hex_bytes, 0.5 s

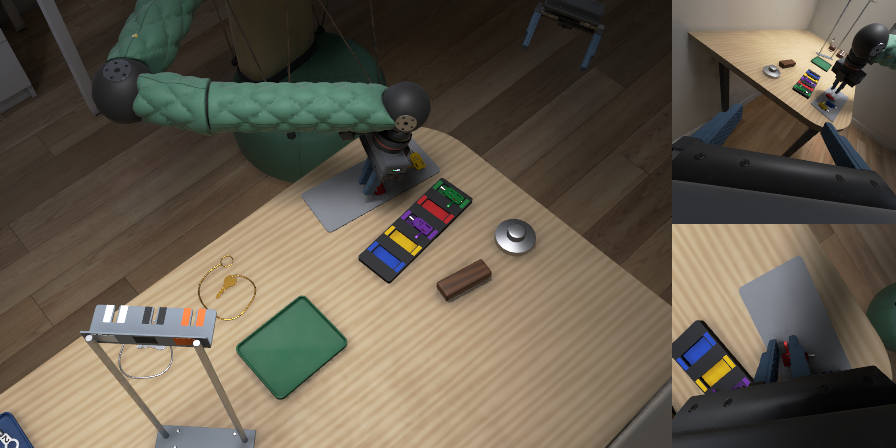R 13 1170 840, -32 94 -10, -32 -1 95, 15. L 392 1066 1073, -41 38 -83, -91 -15 38, 110. Camera 1963, -3 84 54, 100 4 0

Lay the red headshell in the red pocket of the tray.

7BA80D89C8018007FEDC07F67F97F98028007FF000
